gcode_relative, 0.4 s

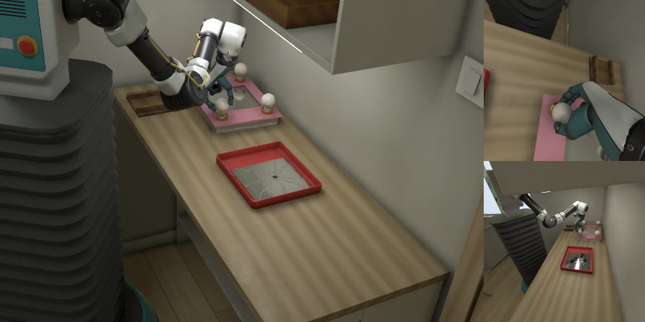R 419 -390 94, 3 -38 -93, -8 92 -38, 39, tips 15 20 124, 24 74 126, 6 74 126, -10 40 66, -21 39 60. Base. Camera -1297 -668 1033, 83 10 -55, 15 -99 6

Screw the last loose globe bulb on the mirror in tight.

G91 G1 X-0.6 Y-0.7 Z-0.2 A-0.3 B-0.1 C-44.7 S20.3
M100 (thumb) 2.3 20.8 -5.3
M100 (index) -1.3 -13.3 -2.7
M100 (middle) -0.9 -12.5 -3.3
M100 (ring) 0.1 0.2 -4.8
M100 (little) 0.9 -0.1 -2.8
